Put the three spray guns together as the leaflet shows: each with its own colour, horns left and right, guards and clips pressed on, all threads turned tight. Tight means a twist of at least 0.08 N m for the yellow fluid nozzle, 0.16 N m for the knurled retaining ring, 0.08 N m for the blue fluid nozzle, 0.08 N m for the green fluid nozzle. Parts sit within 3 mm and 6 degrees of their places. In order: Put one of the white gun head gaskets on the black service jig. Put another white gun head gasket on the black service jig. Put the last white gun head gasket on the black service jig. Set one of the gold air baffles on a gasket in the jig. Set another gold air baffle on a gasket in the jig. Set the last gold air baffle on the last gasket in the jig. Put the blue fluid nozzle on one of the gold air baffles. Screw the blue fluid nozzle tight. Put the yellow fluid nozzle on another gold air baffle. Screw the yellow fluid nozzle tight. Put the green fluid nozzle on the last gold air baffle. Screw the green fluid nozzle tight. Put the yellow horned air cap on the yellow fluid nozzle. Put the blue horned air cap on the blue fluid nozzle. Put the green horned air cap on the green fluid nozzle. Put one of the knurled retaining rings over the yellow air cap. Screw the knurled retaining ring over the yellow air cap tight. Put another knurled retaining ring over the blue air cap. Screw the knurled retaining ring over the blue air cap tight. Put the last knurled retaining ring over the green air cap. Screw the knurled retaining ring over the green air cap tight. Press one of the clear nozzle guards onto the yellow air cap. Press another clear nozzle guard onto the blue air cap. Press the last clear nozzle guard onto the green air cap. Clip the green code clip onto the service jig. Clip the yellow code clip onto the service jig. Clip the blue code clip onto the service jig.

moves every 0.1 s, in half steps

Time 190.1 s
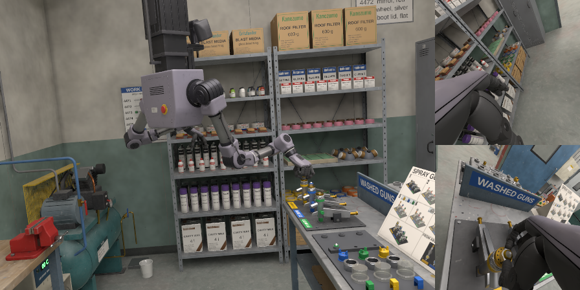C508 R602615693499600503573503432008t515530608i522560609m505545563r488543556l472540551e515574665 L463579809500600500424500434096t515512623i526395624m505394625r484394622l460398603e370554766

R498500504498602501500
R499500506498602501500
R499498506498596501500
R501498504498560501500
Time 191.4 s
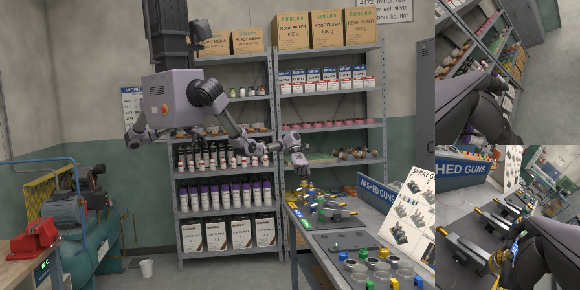C508 R602614694500600503523503403010t514529607i522562609m505545563r488543556l472540551e528564676 L463579809500600500424500435096t515512623i526395624m505394625r484394622l460398603e370553766

R499502496500400500500t500497500i500502500
R502500496500398500500t500498500i500502500
R503500498500398500500
R504500499502400499500i500501500m500500501r500499501l500500501
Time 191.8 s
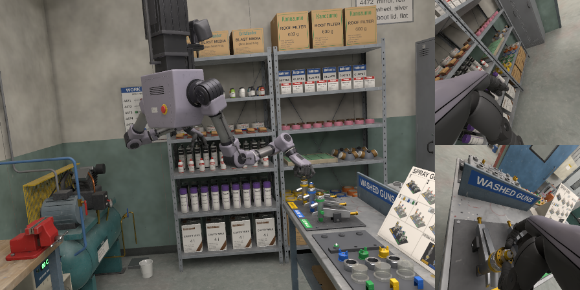C508 R602614694497600502584503445013t514527607i522564609m505545563r488543556l472540551e515574665 L463579809500600500424500435096t515512623i526395624m505394625r484394622l460398603e370553766

R502500499500398497500i500501500m500499505r500498505l500499504
R502500499502396499500t501500501i500501500m500498507r500499505l501498505
R503500500500398500500m500499507r500499505l501498506
R506500501500398500500m500500506r500499505
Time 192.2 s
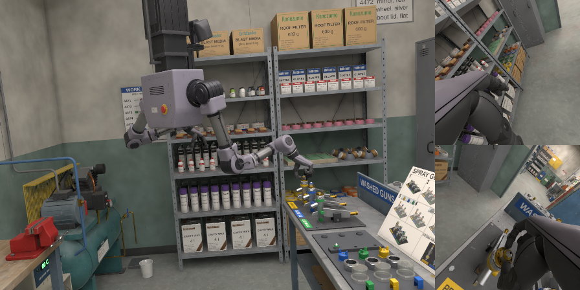C508 R603614694497600499598503519013t515526608i523565609m505543571r488542561l473538557e511579649 L463579809500600500424500435096t515512623i526395624m505394625r484394622l460398603e370553766

R504500502503398500500r500499505l500499503
R502500503503398500500r500499504
R502500503501400502500m500500501l500500501
R501500504502400503500
